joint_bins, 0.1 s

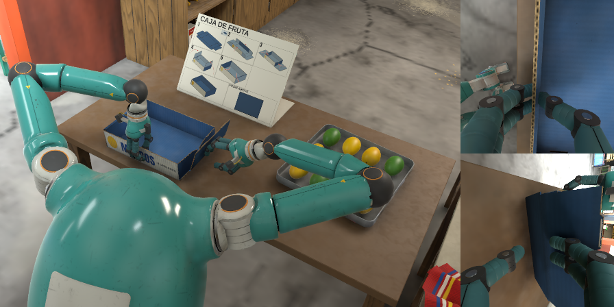R joints 114 94 -82 136 115 -24 -22, 435 -71 880, 19 80 -57, 15 55 82, 32, tips 0 -25 145, 12 24 146, -12 24 146. L joints 132 77 -87 127 -75 82 63, 417 164 840, 0 -1 -100, 97 -25 0, 0, tips 0 7 144, 12 -6 146, -12 -6 145. Torso joints 308. Base. Camera -627 -400 1839, 74 19 -64, 29 -96 5

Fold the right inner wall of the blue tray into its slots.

128 127 128 128 127 128 129 66 128 128 128 128 128 128 128 128 128 128 128 128 128 128 128 128 0 128 128 128 128 128 128 128 128 128 128 128 128 128
